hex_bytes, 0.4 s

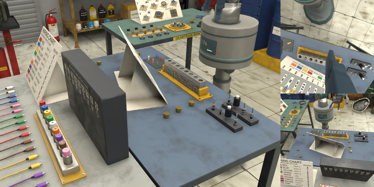R 367 397 1426, 0 100 0, 48 0 -88, 90. Base. Camera 726, -1 50 87, 100 2 0

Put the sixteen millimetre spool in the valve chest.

76D95486D8037F257C997800800800
